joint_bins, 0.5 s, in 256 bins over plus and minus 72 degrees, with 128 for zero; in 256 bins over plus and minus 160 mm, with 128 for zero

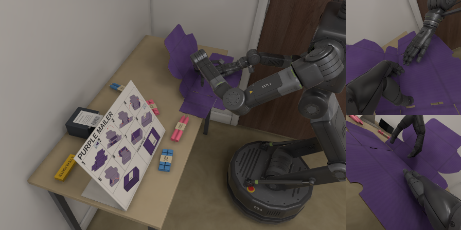R joints 2 14 -22 100 21 -44 -5, 443 -85 743, 21 17 -96, 86 44 26, 30, tips 56 104 75, 26 143 97, 5 154 102, -17 144 98, -40 123 85. L joints 48 22 -50 76 70 -68 -35, 510 55 837, -6 -1 -100, -34 94 1, 73, tips 14 -2 125, 21 -90 126, 4 -91 126, -12 -91 121, -28 -93 108. Torso joints 329. Base. Camera 92 1179 1769, 33 -62 -71, -88 -48 1

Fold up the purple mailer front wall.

128 128 128 128 128 128 128 40 128 128 128 128 128 128 128 128 128 127 129 128 128 128 128 128 125 127 125 127 130 124 194 128 128 128 128 128 128 128 128 128 128 128 128 128 128 128 128 128 128 128
